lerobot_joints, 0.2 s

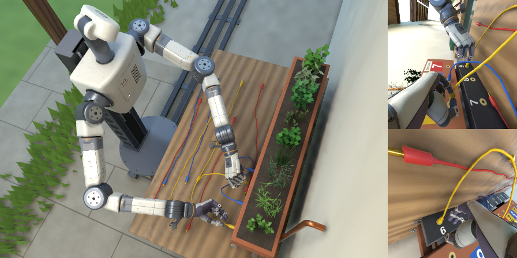R joints 36 55 -41 83 78 -29 -138, 703 -377 70, 98 -12 -14, -1 75 -66, 26, tips 15 26 124, 24 67 125, 7 68 125, -10 40 66, -22 39 59. L joints 76 -5 -87 50 64 -19 -38, 731 -203 130, 73 -14 -66, 0 98 -21, 3, tips 18 -34 106, 19 -58 108, 6 -45 62, -10 -43 56, -22 -41 51. Torso joints 661. Base. Camera 799 -553 1422, -26 35 -90, 91 40 -10
{"right_j1.pos": 36.1, "right_j2.pos": 55.0, "right_j3.pos": -41.5, "right_j4.pos": 83.3, "right_j5.pos": 77.8, "right_j6.pos": -28.7, "right_j7.pos": -138.4, "right_grip.pos": 27, "right_thumb_x.pos": 15.3, "right_thumb_y.pos": 26.2, "right_thumb_z.pos": 124.5, "right_index_x.pos": 24.0, "right_index_y.pos": 67.3, "right_index_z.pos": 125.0, "right_middle_x.pos": 6.5, "right_middle_y.pos": 67.7, "right_middle_z.pos": 125.5, "right_ring_x.pos": -9.9, "right_ring_y.pos": 40.0, "right_ring_z.pos": 65.9, "right_little_x.pos": -21.7, "right_little_y.pos": 39.5, "right_little_z.pos": 59.3, "left_j1.pos": 76.5, "left_j2.pos": -4.7, "left_j3.pos": -86.7, "left_j4.pos": 49.6, "left_j5.pos": 64.4, "left_j6.pos": -19.0, "left_j7.pos": -38.2, "left_grip.pos": 3, "left_thumb_x.pos": 17.9, "left_thumb_y.pos": -33.5, "left_thumb_z.pos": 106.1, "left_index_x.pos": 18.8, "left_index_y.pos": -58.2, "left_index_z.pos": 107.9, "left_middle_x.pos": 6.4, "left_middle_y.pos": -44.7, "left_middle_z.pos": 62.5, "left_ring_x.pos": -10.1, "left_ring_y.pos": -42.7, "left_ring_z.pos": 55.8, "left_little_x.pos": -21.9, "left_little_y.pos": -41.5, "left_little_z.pos": 51.2, "t1.pos": 661.2, "forward.pos": 0.0, "left.pos": 0.0, "turn_left.pos": 0.0}

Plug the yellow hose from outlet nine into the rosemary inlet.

{"right_j1.pos": 36.1, "right_j2.pos": 55.0, "right_j3.pos": -41.5, "right_j4.pos": 83.3, "right_j5.pos": 77.8, "right_j6.pos": -28.7, "right_j7.pos": -138.4, "right_grip.pos": 28, "right_thumb_x.pos": 15.3, "right_thumb_y.pos": 26.8, "right_thumb_z.pos": 124.4, "right_index_x.pos": 23.9, "right_index_y.pos": 68.0, "right_index_z.pos": 124.8, "right_middle_x.pos": 6.6, "right_middle_y.pos": 68.4, "right_middle_z.pos": 125.1, "right_ring_x.pos": -9.9, "right_ring_y.pos": 39.9, "right_ring_z.pos": 65.9, "right_little_x.pos": -21.4, "right_little_y.pos": 39.5, "right_little_z.pos": 59.1, "left_j1.pos": 76.9, "left_j2.pos": -6.1, "left_j3.pos": -87.0, "left_j4.pos": 45.7, "left_j5.pos": 72.3, "left_j6.pos": -18.1, "left_j7.pos": -45.8, "left_grip.pos": 0, "left_thumb_x.pos": 17.9, "left_thumb_y.pos": -36.5, "left_thumb_z.pos": 104.1, "left_index_x.pos": 19.7, "left_index_y.pos": -53.2, "left_index_z.pos": 104.9, "left_middle_x.pos": 6.4, "left_middle_y.pos": -44.5, "left_middle_z.pos": 62.9, "left_ring_x.pos": -10.7, "left_ring_y.pos": -42.3, "left_ring_z.pos": 56.1, "left_little_x.pos": -21.5, "left_little_y.pos": -41.4, "left_little_z.pos": 51.2, "t1.pos": 661.2, "forward.pos": 0.0, "left.pos": 0.0, "turn_left.pos": 0.0}
